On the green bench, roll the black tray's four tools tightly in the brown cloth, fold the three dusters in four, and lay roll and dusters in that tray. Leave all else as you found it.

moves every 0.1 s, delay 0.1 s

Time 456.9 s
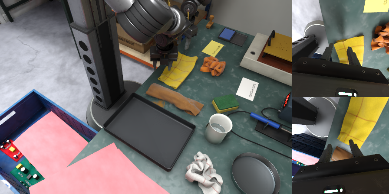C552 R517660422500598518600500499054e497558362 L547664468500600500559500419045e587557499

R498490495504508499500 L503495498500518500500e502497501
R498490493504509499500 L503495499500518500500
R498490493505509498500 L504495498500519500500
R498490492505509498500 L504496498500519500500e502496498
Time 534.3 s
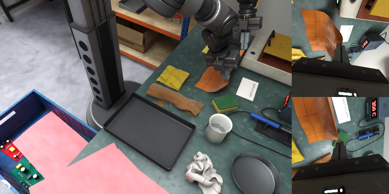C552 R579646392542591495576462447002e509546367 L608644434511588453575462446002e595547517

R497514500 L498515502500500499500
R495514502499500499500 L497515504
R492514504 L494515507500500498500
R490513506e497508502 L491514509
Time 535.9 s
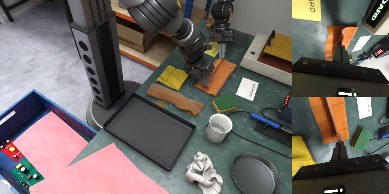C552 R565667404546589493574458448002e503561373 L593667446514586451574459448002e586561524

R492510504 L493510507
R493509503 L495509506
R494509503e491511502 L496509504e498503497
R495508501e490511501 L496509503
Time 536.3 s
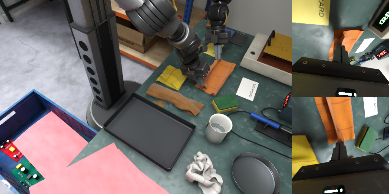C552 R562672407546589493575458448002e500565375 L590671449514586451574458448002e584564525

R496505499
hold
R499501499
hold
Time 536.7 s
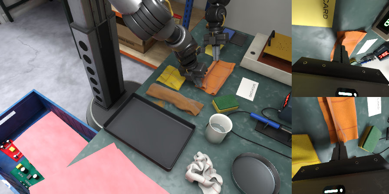C552 R561674407546589493574458448002e499567376 L589673449514586451574458448002e583565525

hold
L501500501
hold
R499500498
R500498498 L501499501
R501490497 L503490500
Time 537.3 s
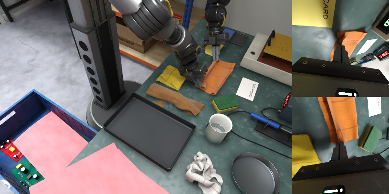C552 R561674407545589493575458448002e499567376 L589673449514586451574458448002e583565525

R503482495 L505480498
R506479493 L508475496
R509479492 L510476494
R513477489 L515475491
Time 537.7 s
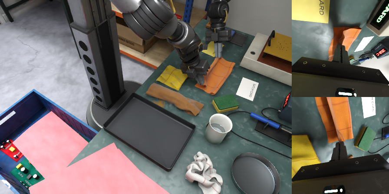C552 R563666406546589493574458448002e500562371 L591665448514586451574458448002e587559527

R516478487 L518475489
R519480484e509484494 L522477486
R521485483e509486498 L524483484
R522491483e508491502 L525490484
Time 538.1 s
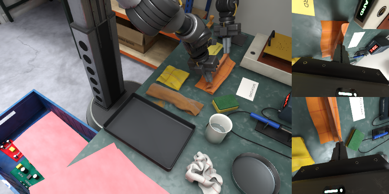C552 R570658401546589493574458448002e504556368 L598655443514586451574458448002e591554524

R522496484499501499500 L524496484500500499500
R519499485 L523498485500500498500
R516499487499500499500 L520500488500500498500
R513500489 L515500490
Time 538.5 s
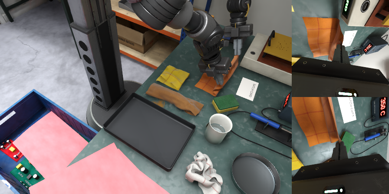C552 R579656394546589493574457448002e506555371 L608654436515586451574457448002e591553517

R510502491499500498500 L512501493
R507504493 L510503494500500498500
R505506494 L508505496
R504507495499500499500 L506507497e498502491
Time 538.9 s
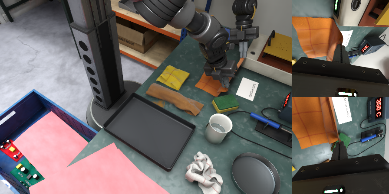C552 R583657392547588492573456448002e507556373 L612654433516585450573456448002e591554514

R502507497 L504507498500500499500e499502492
R499499500 L501498501
R495490502 L497489504
R493488504 L494487507
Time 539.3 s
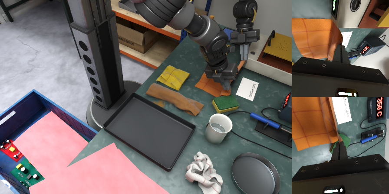C552 R584659391548587491573455449002e507557375 L613656432516585450573455448002e591555512

R490491506 L491491509
R487495509e498496491 L488495511500500499500
R485498510499500499500e497498493 L486498513
R483500511e495501493 L483500515500500499500
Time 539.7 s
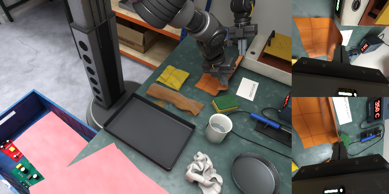C552 R580655394548587491573455449002e506554371 L610652435517585449573455449002e592552518

R482501512499501499500e494503494 L482500515499501498500
R483503512e495505497 L483502515
R485504511499500499500e495505498 L485504513500500498500
R486507510499500498500e495507500 L487507512
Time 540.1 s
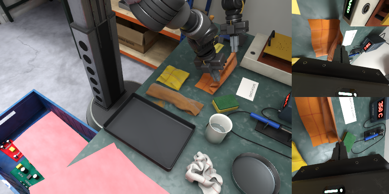C552 R573655400549586490572453449002e504556369 L601653442518584448572453449002e591553527

R487509508499500498500 L487510512499500498500
R489510507499500499500 L489511511
R490511507499500499500 L490511510499500498500
R490511507499500499500 L490512510
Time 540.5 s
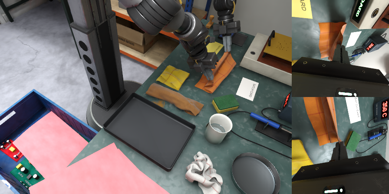C552 R568659405551585489571451450002e502560370 L596657447520583447571451450002e588557531

R491511507499500498500 L490513509500500498500
R491511506499500498500 L492513508500500498500
R492512505 L492513508499500498500
R493512504499500499500 L494513507
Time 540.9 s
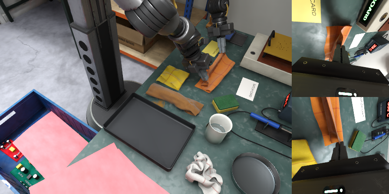C552 R564664408553584488570449451002e501563373 L592662450521582446570449450002e585561533

R494512504498500499500 L495514506500500498500
R496511502 L496512503
R496511499499500499500 L497512502500500499500
R496510499 L497511500
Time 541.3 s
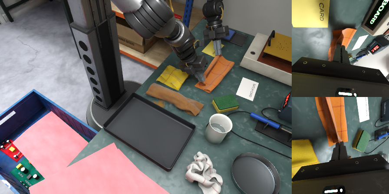C552 R563668409554583487570447452002e500566375 L590667452523581446570448451002e583564533

R496510498 L497511500500500499500
R496510497500500499500e492509502 L497511499e496507492
R495510497e490510501 L497511498500500498500
R495510495499501499500e492508501 L497510497
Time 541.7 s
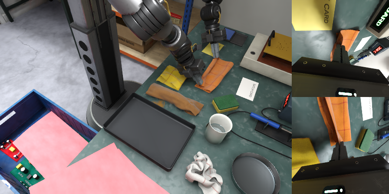C552 R561673409555583487569447452002e497570377 L589672452523580445569447452002e580568530

R496509495 L497510497
R497506496
hold
L501500500
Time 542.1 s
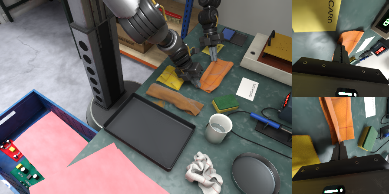C552 R560676408555582486569446452002e496572378 L588675451524580445569446452002e579570528

hold
hold
R500489497501500501500 L502487499501500501500
R501478496501500502500 L503475498502500502500
R504474495502500503500 L506471496502501502500
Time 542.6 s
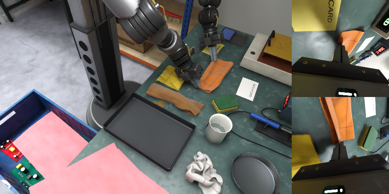C552 R560673408554583487569447451002e496569374 L588672450523580445570447452002e581566530

R506475494502500503500 L508473495502501502500
R510475491501500502500e506483485 L513473492503500502500
R514476489501500502500e508482488 L517474489503500502500
R518479486501500502500e508484491 L521477487502500502500
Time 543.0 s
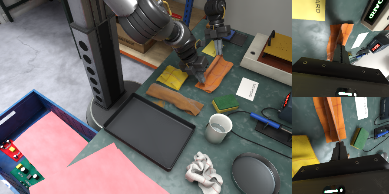C552 R562663406552585489571450450002e498564369 L591662448520582447571450450002e586560531

R521484484501500502500e508486495 L524481484502500502500
R524489482501500502500 L526487482
R525492481 L528492482501500501500e508490478
R523495483501501501500 L526496483501500501500
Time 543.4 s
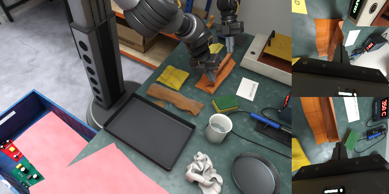C552 R571656400549587491573453450002e501558367 L600654441518584449572453449002e590554526

R521497485 L523497485
R516500488 L518499489501500500500
R512501490500500500500 L514501491
R509504493 L511504494
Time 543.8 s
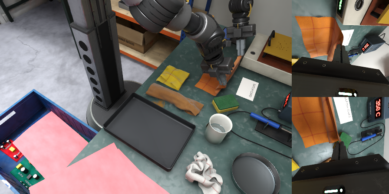C552 R580655393548587491573455449002e504556370 L609653435516585449573455449002e592553518

R508506494 L509506495
R505509495 L506509497
R502510497 L504509498
R497507501 L498506502
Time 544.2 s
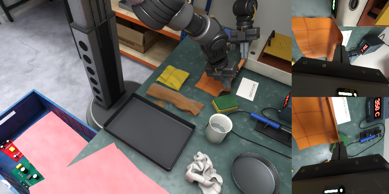C552 R584657391548587491573455449002e505558374 L613655432516585449573455449002e591554513

R492502504 L492502506
R488500506 L488500509
R488500507 L488499510
R487503507 L488502510
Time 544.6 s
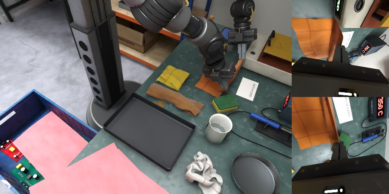C552 R581659393548587491573455449002e504559373 L610657434517585449573455449002e590556517

R487506507499500500500e496503497 L488507510500500499500
R487510508499500499500e496505500 L487510510
R487511508 L487511510500500498500
R487511507499500499500 L488511509
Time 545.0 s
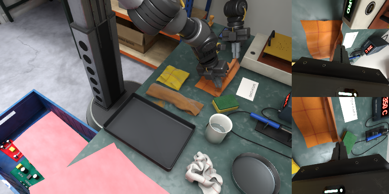C552 R576661396549587491573454449002e503560372 L605659438517584449573454449002e589557520

R488510506499500498500 L489512508500500498500
R489511506499500498500 L491511508499500498500
R490511506 L491511508499500498500
R490510506499500499500 L491511508e496506503
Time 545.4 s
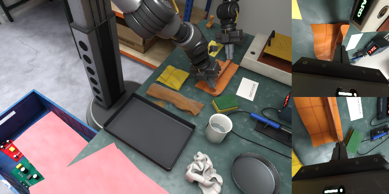C552 R571666399550586490572452449002e500564373 L600664441519583448572452449002e586561522

R490510506499500499500 L491511508500500498500e496505502
R490510505498500498500 L492509507
R491509505 L492509507499500498500
R491508506499500499500 L492509507
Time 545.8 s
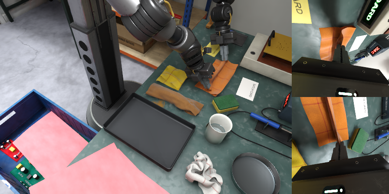C552 R567671402552585488571450451002e497568375 L596668444520582447571450450002e584564524

R491508505499500499500 L492509508500500498500
R492507505499500498500 L493508507500500498500
R492506504499500498500 L493508506499500498500
R493506504 L494506505
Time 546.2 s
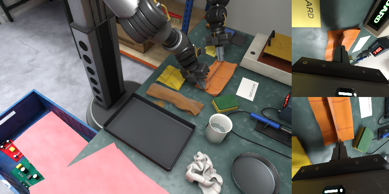C552 R564674405554584487570448451002e496571376 L593672447522581446570448450002e581567526

R493505503499500499500 L494506505
R493504503 L494506506500500499500
R493504503 L494505505
R494504503499500499500 L495504505500500498500
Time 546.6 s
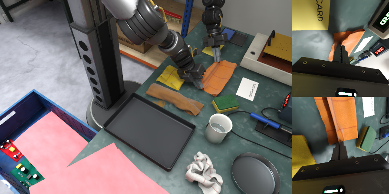C552 R561676406554583487569447452002e494572377 L590675449522580445569447451002e579569527

R495503503 L495503504
L497502503
hold
R499500499
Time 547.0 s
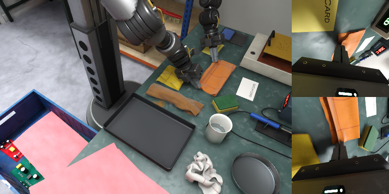C552 R560677408555582486569446452002e494573378 L588676450523580444568446451002e578570527

hold
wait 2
R501499498500500500510 L502499500501500500510
R502499497500500500511 L503499500501500500511
R502498497 L503498499
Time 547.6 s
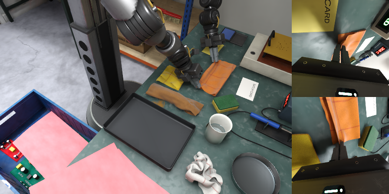C552 R560676407555582486569446452003e494573378 L589676450523580445569446451012e579570527

R502498499500500499510 L502498498500500499507
R502498499 L502497497
R502498499e504497501 L501498498
R502498499
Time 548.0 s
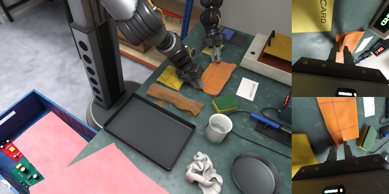C552 R561675406556582486569445452020e495572377 L590675449524580445568446451020e579569527

R500499500 L500499500
R495497502 L496496504
R491494505 L492492508
R489491505 L491490510
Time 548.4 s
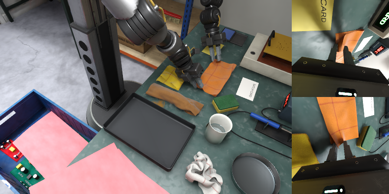C552 R559674407556582486569445452020e494571376 L588673451524580445568446451020e580568529

R489489505 L493489509
R491487502 L496489509
R492487500500500501500 L498489508501501500503e507490508
R492485497500498504500 L500490508506505500500
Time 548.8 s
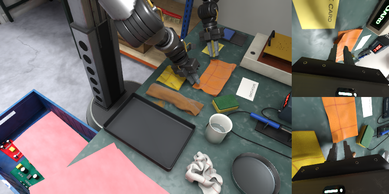C552 R555669409555582486569446452020e494569370 L586668455524580445568446450024e582565534

R490483495500495507500 L502489508511510500503
R489479491500494508500e501483479 L504489510514513500500
R487478488500494509500e501481478 L504489511514513500503
R486477485500494509500 L505488511514513500500
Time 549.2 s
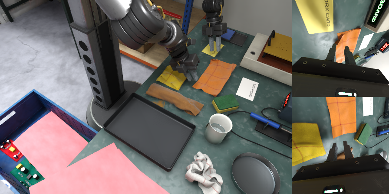C552 R550660405547588490578454458020e493563361 L588664459517589457558456431030e588556532

R486477484499494509500 L505487511514514500504
R486478481499493508500 L505487509513515500500
R486480477499492507500 L506487506512516500503
R486481473498492507500 L508487503511516501500
